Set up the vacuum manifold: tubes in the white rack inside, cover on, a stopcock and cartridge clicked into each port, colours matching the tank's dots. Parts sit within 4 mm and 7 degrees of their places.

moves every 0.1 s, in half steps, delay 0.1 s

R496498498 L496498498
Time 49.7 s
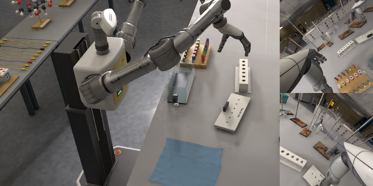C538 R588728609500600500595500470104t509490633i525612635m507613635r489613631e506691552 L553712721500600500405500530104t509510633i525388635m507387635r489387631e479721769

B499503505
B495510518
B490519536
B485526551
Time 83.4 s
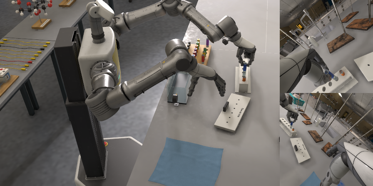C538 R545725531500600500600500502104t509490633i525612635m507613635r489613631e445710506 L611766634500600500404500528003t516463634i517436635m507452568r489453560e525708707

L497508503t500487496
L497506501t500487496e500504489
L497504501t500487496
Lt500487496
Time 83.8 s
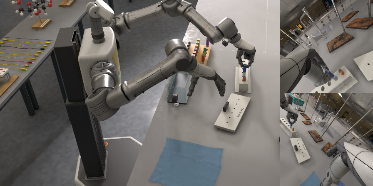C538 R545725532500600500600500502104t509490633i525612635m507613635r489613631e445710506 L611768633500600500404500528003t516463634i517436635m507452568r489453560e525708706

Lt500487496
Lt500487496
Lt500487496
L497504503t500487496
L497516503t500487496
L497530503t499487496
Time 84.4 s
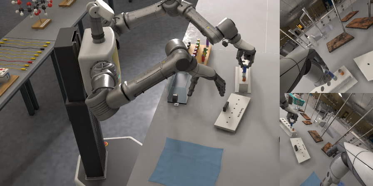C538 R545725531500600500600500502104t509490633i525612635m507613635r489613631e445710506 L611769634500600500404500528003t516463634i517436635m507452568r489453560e525709707

L497540503t499487496
L497540503t499487496
L497534503t499487496
L494526504t499487496
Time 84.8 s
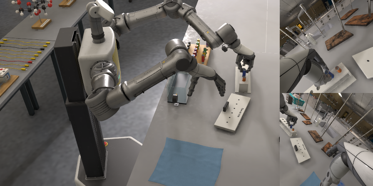C538 R545725532500600500600500502104t509490633i525612635m507613635r489613631e445710506 L611777634500600500404500528003t516463634i517437635m507452568r489453560e526713707

L495516502t499487496
L497506503t499487496
Lt499487496
Lt499487496
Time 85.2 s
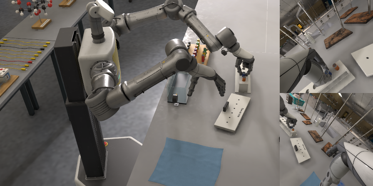C538 R545725531500600500600500502104t509490633i525612635m507613635r489613631e445710506 L611781634500600500404500528003t516463634i517437635m507452568r489453560e527715708

Lt499487496
Lt499487496i502514495
Lt499493498i501507498
L497496503t500499500i500500501
Lt500501500i500499500
hold
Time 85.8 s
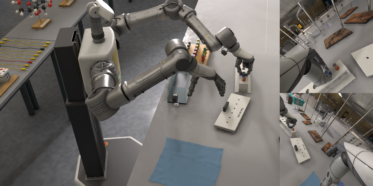C538 R545725531500600500600500502104t509490633i525612635m507613635r489613631e445710506 L611780634500600500404500528005t516464634i517435636m507452568r489453560e527714708

Lt500501500i500500499
Lt500501500i500499500
L497486501t499505500i499495500m500500501
L497466503t499507500i499493500m500500502r500502505e497486488
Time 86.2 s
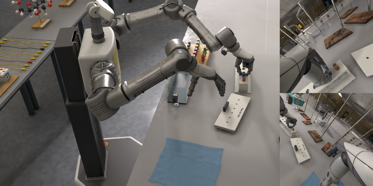C538 R545725532500600500600500502104t509490633i525612635m507613635r489613631e445710506 L611780634500600500404500528008t516466634i517433636m507452568r489453560e527714708

L494442508t499505500m499501508r500501505e490470493
L487416516i500497500m499501505r500501506
L476404531m500503506r500501506
L464406548m500502504
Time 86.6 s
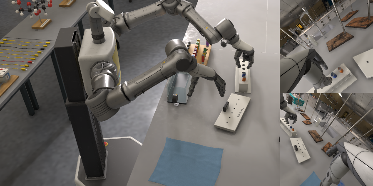C538 R545725531500600500600500502104t509490633i525612635m507613635r489613631e446710506 L609764637500600500404500528015t515471634i516427636m507453574r489455567e523705711

L453420563m500501504r500502504e473442562
L445434572
L439450581m500499502
L434464587
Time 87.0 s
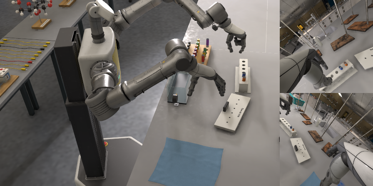C538 R545725532500600500600500502104t509490633i525612635m507613635r489613631e445710506 L598750651501600500404501528015t515472634i516427636m507454578r489457571e516693729

L433478591m500499502e456472592
L432492593e452480591
L432506593e453492589
L433520591m500499501e455502590
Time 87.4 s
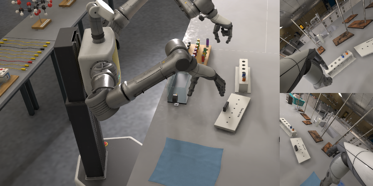C538 R545725532500600500600500502104t509490633i525612635m507613635r489613631e445710506 L586747667501600500404501528015t515472634i516427636m507454580r489457571e508688745

L436536588e457512584
L440552583
L446568575
L454580561
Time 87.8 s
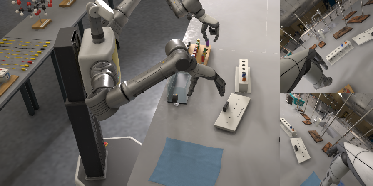C538 R545724532500600500600500502104t509490633i525612635m507613635r489613631e446710506 L572758687501600500404501528016t515472634i516427636m507453580r489457571e496692768

L465590546
L477590527e507544525
L487576514e513536510
L493552506e514528502
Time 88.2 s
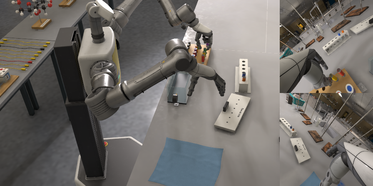C538 R545725532500600500600500502104t509490633i525612635m507613635r489613631e446710506 L567776693500600500404500528016t515472634i516427636m507453580r489457571e496701774

L497530503
hold
hold
hold
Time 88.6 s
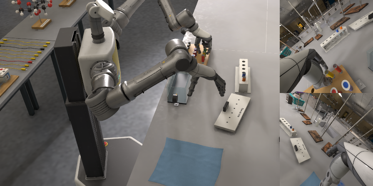C538 R545725532500600500600500502104t509490633i525612635m507613635r489613631e446710506 L566780693500600500404500528016t515472634i516427636m507453580r489457571e497704775

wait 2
L499502502t501496500i500504500
L501502503t501495500i500506500
Li500506500
Lt501496500i501506500
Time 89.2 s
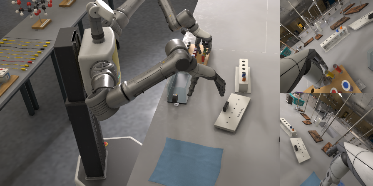C538 R545725532500600500600500502104t509490633i525612635m507613635r489613631e446710506 L567780693500600500404500528010t516468634i516431636m507453580r489457571e497704775

Lt501496500i501506500
Li501506500
Lt500500499i500502499
Lt501495498i501507497m500500499r500500499
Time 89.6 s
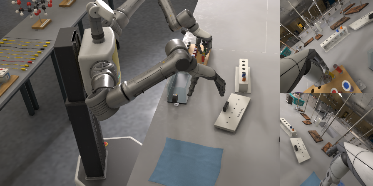C538 R545725531500600500600500502104t509490633i525612635m507613635r489613631e446710506 L567780693500600500404500528005t516465634i517436636m507453580r489457571e497704775

L497482503t501489497i502511496m500500496r500500497
L497460501t501485496i502513496
L502432496t501485496m500500496r500500497
L506412492t501486496i502514495m500500497r500500497e486452481
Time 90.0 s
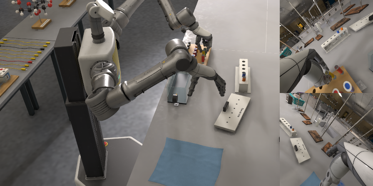C538 R545725532500600500600500502104t509490633i525612635m507613635r489613631e446710506 L567775693500600500404500528003t516464634i518437636m507453577r489457568e495700774

L518402479t501487496m500500497r500500497e495446467
L530402465t501487496m500500497r500499497
L543412451t501487496m500500497r500499497
L551426441t501487496m500500497r500499497
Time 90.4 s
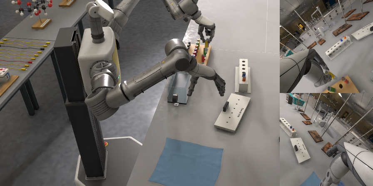C538 R545724532500600500600500502104t509490633i525612635m507613635r489613631e445710506 L571757689500600500404500528003t516464634i518437636m507453574r489457565e494692769

L560440432t501487496m500500497r500499497
L563452429t501487496m500500497e548486409
L567464424t501487496m500500497r500499498e550494404
L570474423t501487496m500499498r500498499e552506400
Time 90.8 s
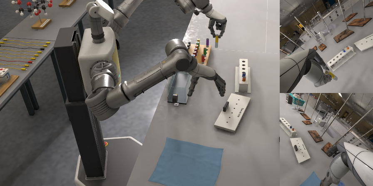C538 R545725531500600500600500502104t509490633i525612635m507613635r489613631e446710506 L586743673499600500404499528003t516464634i518437636m507452570r489455561e505686747

L571490422t501487496e553518397
L573504421t501487496m500499499
L572522424t501487496
L566540428t501487496
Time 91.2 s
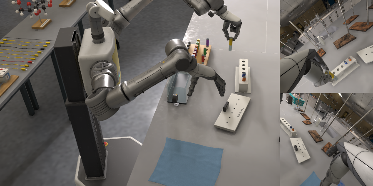C538 R545725531500600500600500502104t509490633i525612635m507613635r489613631e446710506 L601742655499600500404499529004t516464634i518437636m507451568r489453560e516692725

L556558441t501487496
L540570456t501487496
L522566479t501487496e520542463
L509550495t501487496
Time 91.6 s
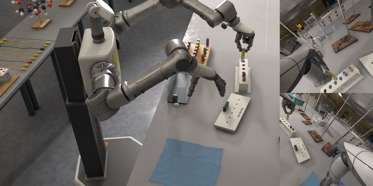C538 R545725531500600500600500502104t509490633i525612635m507613635r489613631e445710506 L612754643499600500404499529004t516464634i518437636m507451568r489453560e522702712

L500526504t501487496
Lt501487496
hold
hold
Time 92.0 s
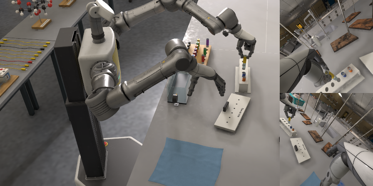C538 R545724532500600500600500502104t509490633i525612635m507613635r489613631e445710506 L613759643500600500404500528004t516464634i518437636m507451568r489453560e523704712

hold
hold
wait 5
L498510504
L501522503
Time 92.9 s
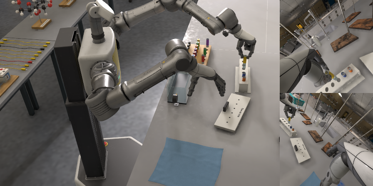C538 R545725531500600500600500502104t509490633i525612635m507613635r489613631e445710506 L613760643500600500404500528004t516464634i518437636m507451568r489453560e523704712

L501526503
L498522504
L497516503
L497510503
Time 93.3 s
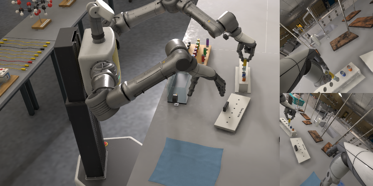C538 R545725531500600500600500502104t509490633i525612635m507613635r489613631e445710506 L613765643500600500404500528004t516464634i518437636m507451568r489453560e524706713

L496506500
L497506501
L497508503
L497506503
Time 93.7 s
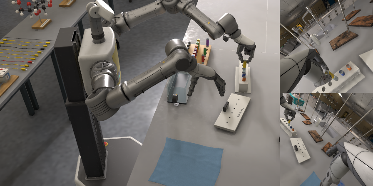C538 R545725531500600500600500502104t509490633i525612635m507613635r489613631e445710506 L613767643500600500404500528004t516464634i518437636m507451568r489453560e524708713

L497502503
hold
hold
hold
L497510503
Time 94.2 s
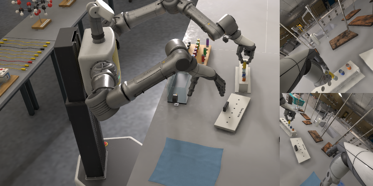C538 R545725531500600500600500502104t509490633i525612635m507613635r489613631e445710506 L613768643500600500404500528004t516464634i518437636m507451568r489453560e524708713

L497524503
L497536503e504516495
L497540503
L495538502
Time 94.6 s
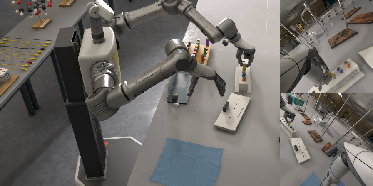C538 R545725532500600500600500502104t509490633i525612635m507613635r489613631e445710506 L613775643500600500404500528004t516464634i518437636m507451568r489453560e525710713

L495532502
L497522503
L497512503
hold
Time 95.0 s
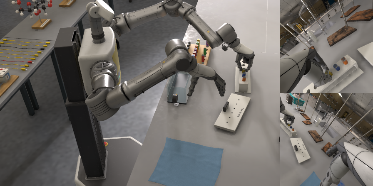C538 R545725531500600500600500502104t509490633i525612635m507613635r489613631e445710506 L613781643500600500404500528004t516464634i518437635m507451568r489453560e526713714

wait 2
Lt501493498i501507498
L497496501t500499500i500500501
Lt500501500i500499500
hold
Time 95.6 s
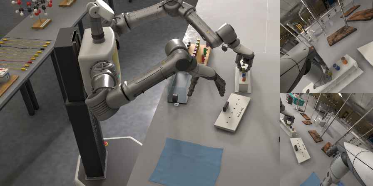C538 R545725531500600500600500502104t509490633i525612635m507613635r489613631e445710506 L613780643500600500404500528005t516464634i518436636m507451568r489453560e526713714

Lt500501500i500500499
L498494504t500501500i500499500
L497476503t499505500i499495500m500500501
L495452507t499507500i499491500m500500502r500502505
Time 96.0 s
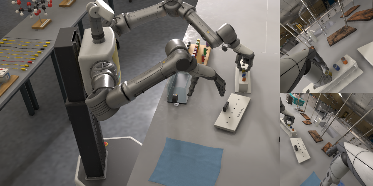C538 R545725531500600500600500502104t509490633i525612635m507613635r489613631e445710506 L613780643500600500404500528008t516467634i518435636m507451568r489453560e526712714

L490426518t499505500i499493500m500502508e487462505
L484410532t500502500m500501505r500501506
L475406552t500499500m499501507r500501506
L467416571m499500506r500501505
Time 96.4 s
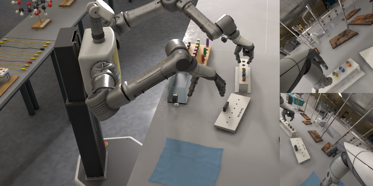C538 R545725531500600500600500502104t509490633i525612635m507613635r489613631e445710506 L611764647500600500404500528016t515472634i517427636m507453574r489455566e522702720

L462432588r500501504
L458446597r500501502e463462582
L457460601m500500502e459468585
L455470605e456478588
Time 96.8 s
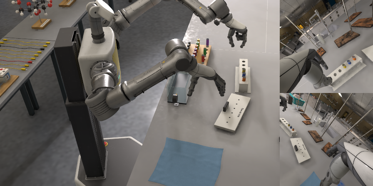C538 R545725532500600500600500502104t509490633i525612635m507613635r489613631e445710506 L603751666501600500404501528015t515471634i517427636m506453579r489456571e513693739

L454482607
L453490608
L454500611
L454508611e447506582
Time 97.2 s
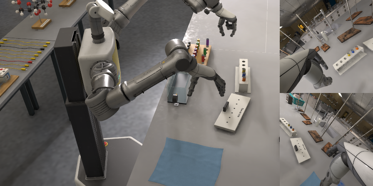C538 R545725532500600500600500502104t509490633i525612635m507613635r489613631e445710506 L594747687501600500404501528015t515471634i517427636m507453580r489457571e502692759

L453518608e445510577
L455528605e446518575
L457542601e448526569
L459552596e451530564
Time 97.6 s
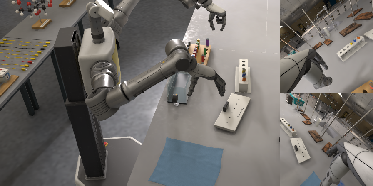C538 R545724532500600500600500502104t509490633i525612635m507613635r489613631e445710506 L585751710501600500404501528015t515471634i517427636m507453580r489457571e489695776

L463568586e457536555
L469578572e468538545
L479586550e485538530
L487584531e498534519
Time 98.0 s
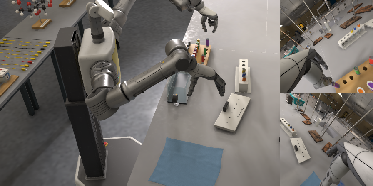C538 R545724532500600500600500502104t509490633i525612635m507613635r489613631e446710506 L578767727500600500404500528015t515471634i517427636m507453580r489457571e482703787

L492568514
L496544505
L497522501
hold
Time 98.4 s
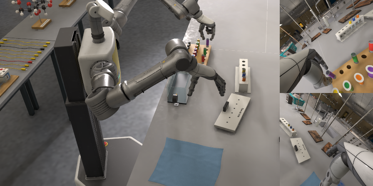C538 R545725532500600500600500502104t509490633i525612635m507613635r489613631e445710506 L577780729500600500404500528015t515471634i517427636m507453580r489457571e482707788

hold
hold
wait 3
L498498499
hold
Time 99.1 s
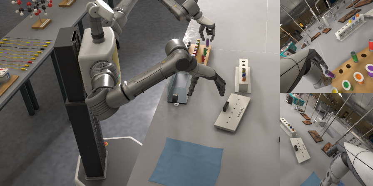C538 R545725532500600500600500502104t509490633i525612635m507613635r489613631e445710506 L577780729500600500404500528015t515471634i517427636m507453580r489457571e483707788

hold
hold
L500502500t501497500i500505499
Lt501495500i500507499
L498502499i500506500
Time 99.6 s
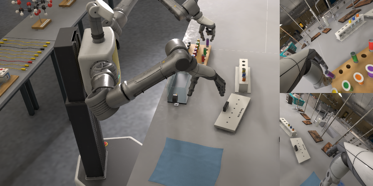C538 R545724532500600500600500502104t509490633i525612635m507613635r489613631e445710506 L577780729500600500404500528013t515470634i517429635m507453580r489457571e483708788

Lt501496500i500504500
Lt500496500i500504500
Li500505500
L499498502t501496500i501505500
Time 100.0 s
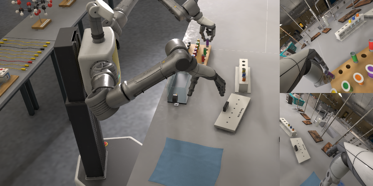C538 R545725532500600500600500502104t509490633i525612635m507613635r489613631e445710506 L577781729500600500404500528005t516465634i517435636m507453580r489457571e483708788

L499494502t500497499i500503499m500500499
L497480501t501491497i502508497m500500497r500499497
L498460499t501486495i502513495m500500496r500500497
L501432494t501486495r500500497
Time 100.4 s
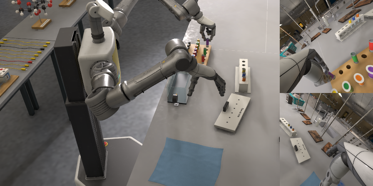C538 R545725532500600500600500502104t509490633i525612635m507613635r489613631e445710506 L577778729500600500404500528003t516464634i517436635m507453579r489456570e482706788

L504408485t501486496i502514495m500500497r500500497e500462480
L514400467t501487496m500500497r500500497e513456469
L522406449t501487496m500500497r500500497e530458456
L532418431t501486496m500500497r500499497e544462443
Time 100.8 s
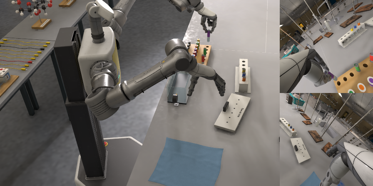C538 R545724532500600500600500502104t509490633i525612635m507613635r489613631e445710506 L580759723500600500404500528002t516463634i517437635m507453575r489456566e484698782

L538430421t501486496m500500497r500499497e553466433
L542444412t501486496m500500497r500499497
L542454407t501487496m500500497r500499497
L544464403t501487496m500500497
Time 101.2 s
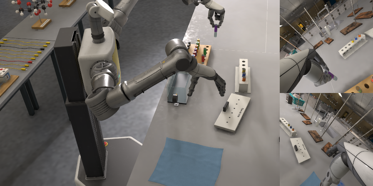C538 R545725532500600500600500502104t509490633i525612635m507613635r489613631e446710506 L588746706499600500404499528002t516463634i517437635m507453571r489455562e496692767

L544472402t501487496m500499497r500499498e558488410
L546484402t501487496r500499499e556492404
L547492401t501487496
L547500401t501487496
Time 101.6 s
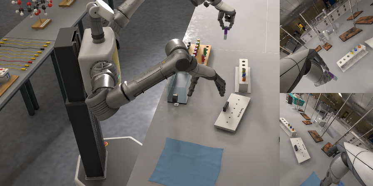C538 R545725531500600500600500502104t509490633i525612635m507613635r489613631e446710506 L599741684499600500404499528003t516463634i517437635m507452568r489454560e508690748

L546510402t501487496
L546524404t501487496e546526398
L544536408t501487496
L538552423t501487496
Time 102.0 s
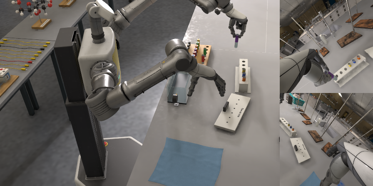C538 R545725532500600500600500502104t509490633i525612635m507613635r489613631e445710506 L609744663499600500404499529003t516463634i517437635m507452568r489454560e518695726

L530566441t501487496
L517564466t502487496
L507550490
L499526502
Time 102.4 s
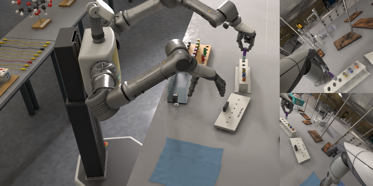C538 R545725531500600500600500502104t509490633i525612635m507613635r489613631e445710506 L615757651499600500404499528003t516463634i517437635m507452568r489454560e522703718

hold
hold
hold
hold
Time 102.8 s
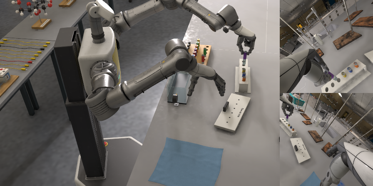C538 R545724532500600500600500502104t509490633i525612635m507613635r489613631e445710506 L615759651500600500404500528003t516463634i517437635m507452568r489454560e523704718

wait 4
L497498503
hold
hold
L497510503e501504492
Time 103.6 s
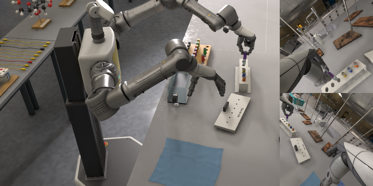C538 R545725531500600500600500502104t509490633i525612635m507613635r489613631e445710506 L615759651500600500404500528003t516463634i517437635m507452568r489454560e523704718

L499524502
L499526502
L497522501
L497514503
